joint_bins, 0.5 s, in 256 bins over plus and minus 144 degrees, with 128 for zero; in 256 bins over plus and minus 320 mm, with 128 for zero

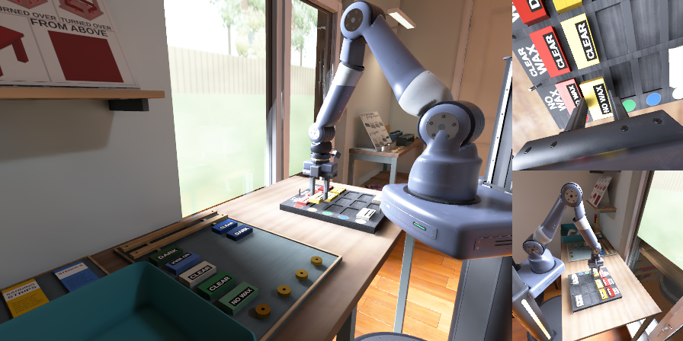R joints 57 47 107 1 26 78, 262 -307 65, 0 0 -100, -71 71 0, 39. Torso joints 577. Base. Camera 603 597 395, -12 -96 -24, -99 13 -1

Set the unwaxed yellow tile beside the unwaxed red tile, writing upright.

129 130 128 128 127 127 70 128 128 128 128
